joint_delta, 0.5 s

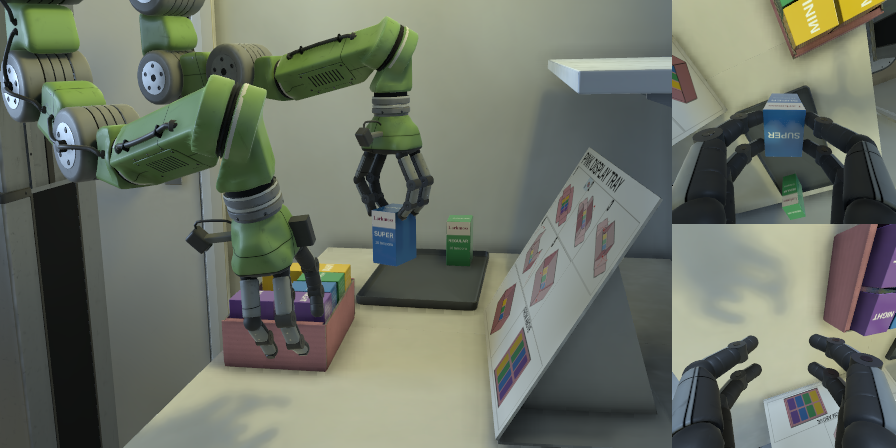R joints 35 -4 57 51 149 134 11, 490 -384 107, 15 27 -95, -2 96 27, 56, tips 19 -36 146, 18 36 147, -18 37 147, -18 -36 146. L joints -21 1 80 22 45 -128 43, 534 28 165, 1 1 -100, -92 40 -1, 41, tips 18 28 147, 18 -29 147, -18 -28 146, -18 29 147. Torso joints 758. Base. Camera 745 -1184 405, -24 95 -21, 97 24 -2

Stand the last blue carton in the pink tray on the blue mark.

R500500500501500499501499t500499500i500500500m500500500r500500500 L331476567499556420378485t500494498i500509498m500510498r500490498 B500500500
